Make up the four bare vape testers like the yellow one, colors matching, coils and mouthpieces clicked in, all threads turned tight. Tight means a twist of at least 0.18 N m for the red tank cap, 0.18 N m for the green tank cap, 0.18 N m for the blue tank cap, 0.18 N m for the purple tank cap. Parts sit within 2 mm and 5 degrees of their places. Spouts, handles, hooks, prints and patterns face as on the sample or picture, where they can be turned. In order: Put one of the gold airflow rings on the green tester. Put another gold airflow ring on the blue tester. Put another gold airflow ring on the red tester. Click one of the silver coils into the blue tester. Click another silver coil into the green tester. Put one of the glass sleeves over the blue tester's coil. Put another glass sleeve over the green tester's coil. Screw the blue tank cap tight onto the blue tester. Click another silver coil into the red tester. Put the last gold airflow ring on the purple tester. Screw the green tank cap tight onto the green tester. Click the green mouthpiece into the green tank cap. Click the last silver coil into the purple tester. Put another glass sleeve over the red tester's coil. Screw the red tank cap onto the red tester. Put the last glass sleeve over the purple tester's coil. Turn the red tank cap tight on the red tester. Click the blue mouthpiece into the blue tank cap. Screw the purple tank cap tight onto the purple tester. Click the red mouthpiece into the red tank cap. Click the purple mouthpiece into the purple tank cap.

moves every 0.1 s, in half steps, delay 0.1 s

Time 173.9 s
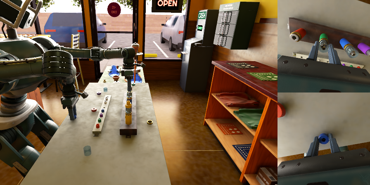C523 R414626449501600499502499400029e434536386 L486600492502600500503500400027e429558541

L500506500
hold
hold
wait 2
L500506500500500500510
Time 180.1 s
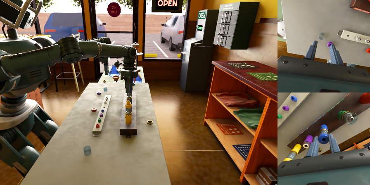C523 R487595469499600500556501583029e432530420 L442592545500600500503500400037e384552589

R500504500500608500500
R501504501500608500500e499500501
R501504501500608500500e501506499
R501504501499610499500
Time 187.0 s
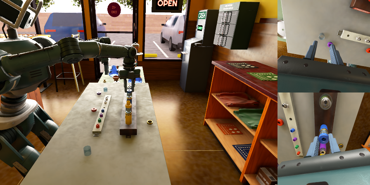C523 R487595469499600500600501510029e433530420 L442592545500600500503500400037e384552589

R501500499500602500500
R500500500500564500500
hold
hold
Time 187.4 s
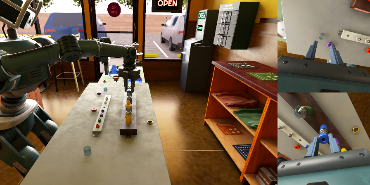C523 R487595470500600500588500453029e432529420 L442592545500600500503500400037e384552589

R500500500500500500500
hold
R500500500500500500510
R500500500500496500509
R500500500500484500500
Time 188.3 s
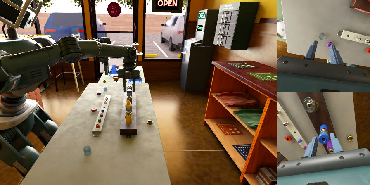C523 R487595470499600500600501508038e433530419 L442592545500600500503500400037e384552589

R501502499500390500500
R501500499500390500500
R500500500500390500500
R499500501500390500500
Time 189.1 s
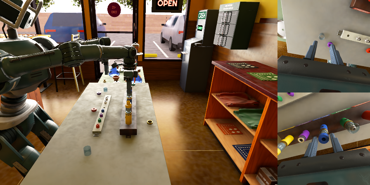C523 R487595469499600499485501599038e434534418 L442592545500600500503500400037e384552589

R500500500500390500500
R500500500500392500500
R500500500500392500500
R500500500500390500500
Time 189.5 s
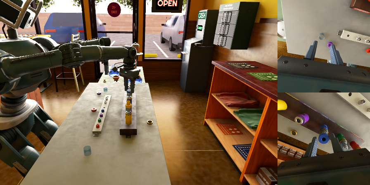C523 R487595469500600499418500557038e434535417 L442592545500600500503500400037e384552589

R500500500501390501500
R500500500501390501500
R500500500500390500500
R500500500500390500500
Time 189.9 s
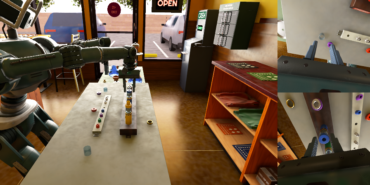C523 R487595469499600500402499478038e435537416 L442592545500600500503500400037e384552589

R500500500500390500500
R500500500500390500500
R500500500500390500500
R500500500500390500500
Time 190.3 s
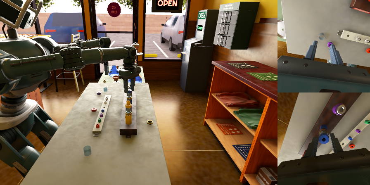C523 R487595469499600500450499414038e435538416 L442592545500600500503500400037e384552589

R500500500500390500500
R500502500500390500500
R500500500500390500500
R500500500500400500484
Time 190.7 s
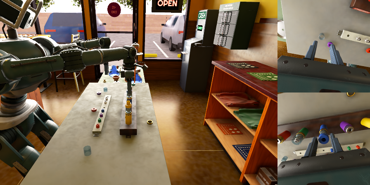C523 R487595469499600500529500404038e435540416 L442592545500600500503500400037e384552589

R500500500500442500500
R500500500500492500500e499492501
R500500500500544500500
R500500500500580500500
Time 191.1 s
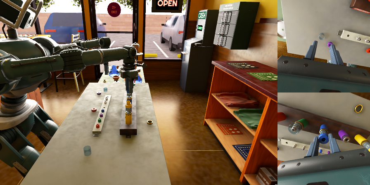C523 R487595469499600500540500408028e435539416 L442592545500600500503500400037e384552589

R500500500500596500500
R500500500500600500490
R500500500500600500500
R500500500500600500500
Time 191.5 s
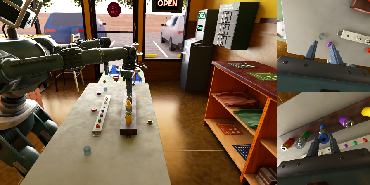C523 R487595469499600500469500405028e435538416 L442592545500600500503500400037e384552589

R500500500500600500500
R500500500500594500500
R500500500500558500500
R500500500500520500500
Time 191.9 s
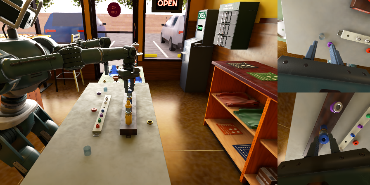C523 R487595469500600500419499441028e435537416 L442592545500600500503500400037e384552589

hold
hold
R500500500500544500500
R500500500500588500500
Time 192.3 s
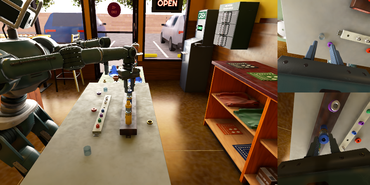C523 R487595469500600500412500453028e435537416 L442592545500600500503500400037e384552589

R500500500500604500500
R500500500500604500500
R500500500500604500500e497486506
R500500500500604500500
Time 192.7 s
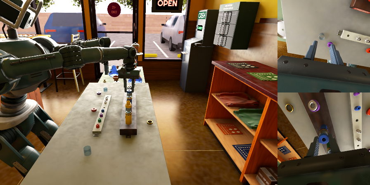C523 R487595469500600500404500528028e434536417 L442592545500600500503500400037e384552589

R500500500500606500500
R500500500500606500500
R500500500500604500500
R500500500500604500500
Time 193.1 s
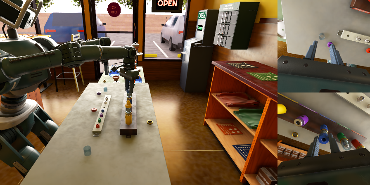C523 R487595469500600500452500588028e434534417 L442592545500600500503500400037e384552589

R500500500500606500500
R500500500500606500500
R500500500500604500500
R500500500500604500500
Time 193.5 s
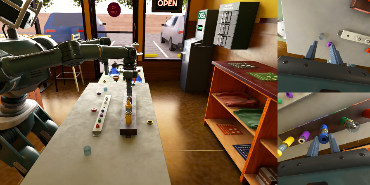C523 R487595469499600500528501596028e434533418 L442592545500600500503500400037e384552589

R500500500500606500500
R500500500500598500500
R500500500500560500500
R500500500500522500500
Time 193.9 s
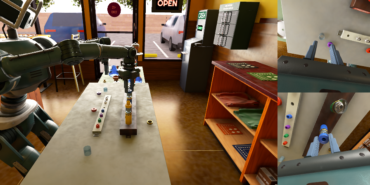C523 R487595469499600500581501559028e433532418 L442592545500600500503500400037e384552589

hold
hold
R501500499500542500500
R501500499500586500500
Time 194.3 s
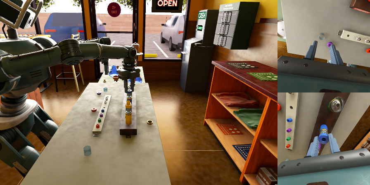C523 R487595469499600500588501548028e433532419 L442592545500600500503500400037e384552589

R500500500500604500500
R500500500500604500500e495488507
R500500500500606500500
R500500500500602500500
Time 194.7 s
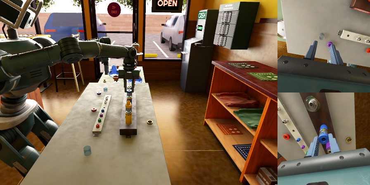C523 R487595469500600500597500475028e432530420 L442592545500600500503500400037e384553589

R500500500500566500500
R500500500500528500500
hold
hold
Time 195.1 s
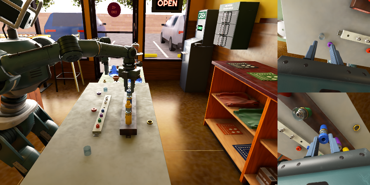C523 R487595469500600500587500450029e432529420 L442592545500600500503500400037e384553589

R500500500500506500511
hold
hold
hold
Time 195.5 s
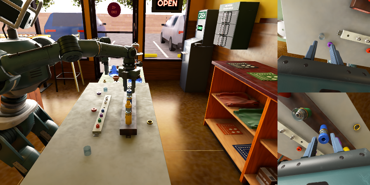C523 R487595469500600500586500448040e432529420 L442592545500600500503500400037e384553589

R500498500500500500500 L500500497500500500491
R500492500500488500500 L498504489
R500482497500476500500 L494510476
R505472487500470500500 L491518454
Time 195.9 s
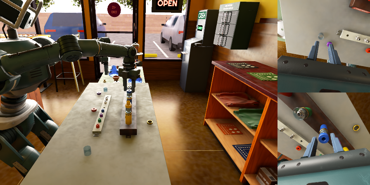C523 R487593469500600500590500456040e432528420 L442593542500600500503500400028e385553589

R510468475500470500505 L489526434
R517472454500470500500 L485532419
R522476436500470500500 L484536412
R526482425500470500500 L482536410
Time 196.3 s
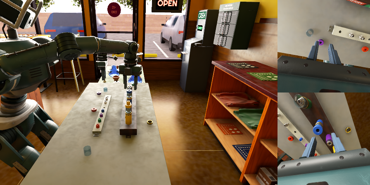C523 R491587460500600500597500477045e432526413 L439600526500600500503500400028e394557584

R527488420500470500500 L482536410
R529492419499470501500 L482534410e558516457
R527494420499470501500 L482534410e559518451
R526496427500470500500 L485532416
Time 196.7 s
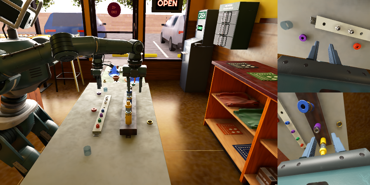C523 R496585443499600500600501500045e433526403 L435607506500600500504500400028e406561575

R522496439500470500500 L485530424
R516498458499470499500 L489522447
R510498475499472499500 L494512467
R505498490500482500500 L498506486
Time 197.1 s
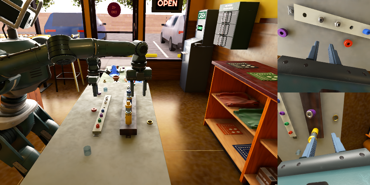C523 R500584432500600500598500522045e434527398 L432612494500600500503500400028e414565566

L499502496
hold
R499500501
hold
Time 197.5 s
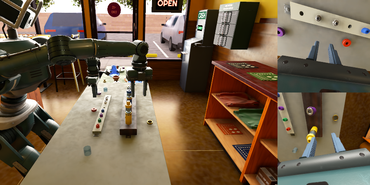C523 R500584432499600500597501525045e434527398 L432613493500600500503500400028e414565566

B508504500
B522510500
B533516500
B536517499
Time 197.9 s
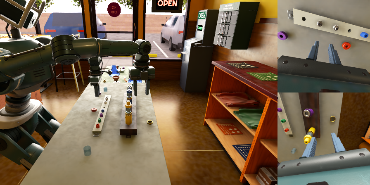C523 R508584436500600500597500525045e441527402 L440612497500600500503500400028e422565570

B528513499
B514506500
hold
hold
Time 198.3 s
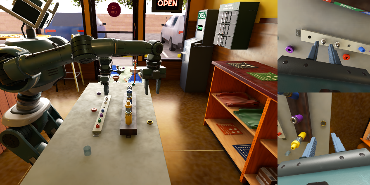C523 R516584440499600500597501525045e449527406 L448613501500600499503499400028e430565573

hold
hold
hold
hold
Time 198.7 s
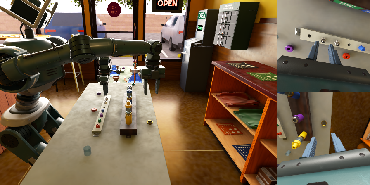C523 R515584440499600500597501525045e449527405 L447613501500600500503500400028e429565573

R500510500 L501512501
R500526500 L503526503
R500548500 L503536503
R501566501 L501540501
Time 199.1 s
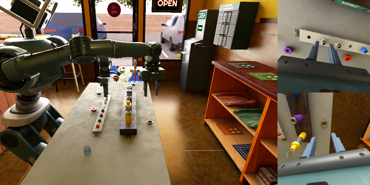C523 R515590440499600500597501525045e449529405 L448617501500600500503500400028e429568573

R501582501 L500534500
R500592500 L500522500
R500594500 L500512500
R500592500 L500504500
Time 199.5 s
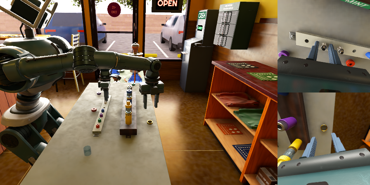C523 R515609440499600500597501524045e451538405 L448623501500600500503500400028e428570573

R501586501
R501574501
R500554500
R500532500
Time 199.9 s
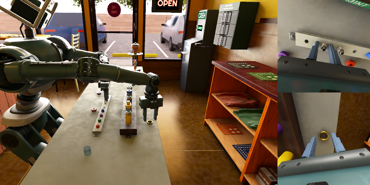C523 R515625440499600499597501525045e452548407 L448623501500600500503500400028e428570574

R500514500
hold
hold
R500500500500500500479 L500500500500500500472
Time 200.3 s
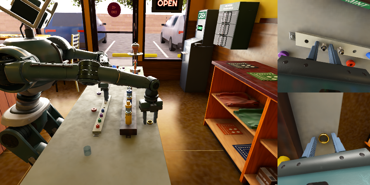C523 R515627440499600499597501525045e452549407 L448623501500600500503500400028e428570574

hold
hold
hold
R500498500500498500491 L500498500500502500500
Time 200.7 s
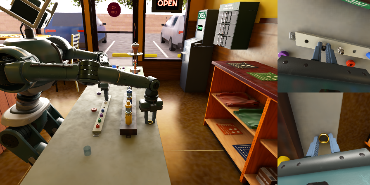C523 R515626440499600499597501525029e452549407 L448623501500600500503500400013e428570574

R500488500500486500500 L500486500500510500500
R499472501500474500500 L503468500500518500500
R491446502500470500500 L522450507500522500500
R480424505500468500500 L543440514500524500500
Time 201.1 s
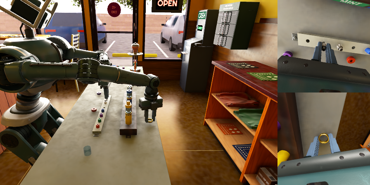C523 R515620440499600499592501539029e452545405 L450616502500600499492499400013e429567574

R463416510500468500500 L564434522500522500500
R448418515500468500500 L580434527500522500500
R434424517500468500500e479426462 L588438530501524499500
R426434520501468501500e476432465 L588442530501524499500
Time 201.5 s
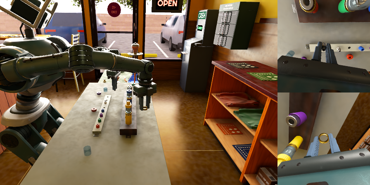C523 R504603443501600500580500560029e448530397 L466602507500600500475500403013e431559573

R423450520500468503500e479452468 L587450529500522500500
R426466520499468501500 L582460527500522500500
R446488515499468501500 L563480521501524499500
R468506510501470501500 L538498511501522499500
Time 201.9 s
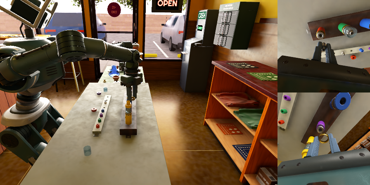C523 R490595447501600499563500578029e445521391 L483594513499600500458499409013e435554568

R486510505501482501500 L518504505500514497500
hold
L499502501
hold
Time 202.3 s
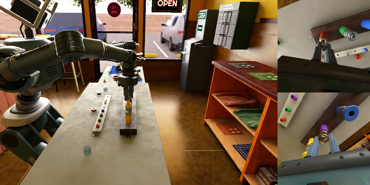C523 R488596448500600500556500583029e445522390 L485594514501600500453500412013e435554568

hold
hold
R500508500 L500506500
R500518500 L501514499501500501500
R500522500 L503518500
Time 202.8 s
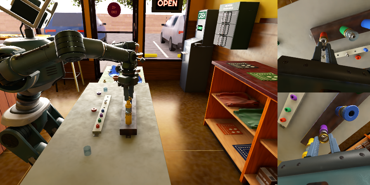C523 R488597448500600500556500583029e445523390 L485595514500600500453500412013e435555568

R501520499 L501518499
R500518500 L500518500
R500516500 L499520501
R500516500 L499522501
